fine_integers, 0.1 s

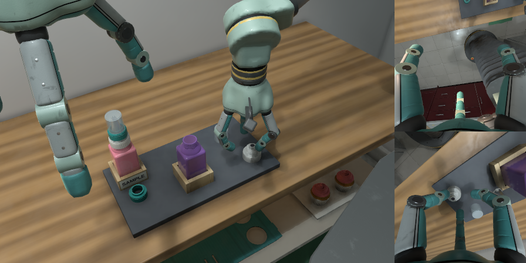R 461 -165 72, 1 0 -100, 99 15 1, 47, tips 0 -32 146, 27 15 147, -27 15 147. L 415 166 377, 0 0 -100, 0 -100 0, 142, tips 0 82 147, 71 -41 147, -71 -41 147. Base. Camera 165 262 562, 53 -52 -67, -74 -67 -5
46083,-16531,7220,20413,23786,70,4661,0,-3164,14641,2718,1521,14657,-2716,1523,14656,41452,16571,37701,31407,16,-36,14210,0,8201,14657,7109,-4105,14653,-7110,-4104,14653,0,0,0

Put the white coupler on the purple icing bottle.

45310,-18008,7100,17911,25742,72,4715,0,-3179,14642,2751,1531,14665,-2750,1534,14665,41446,16551,37706,31416,16,-32,14210,0,8202,14656,7110,-4105,14652,-7110,-4105,14652,24,14,2
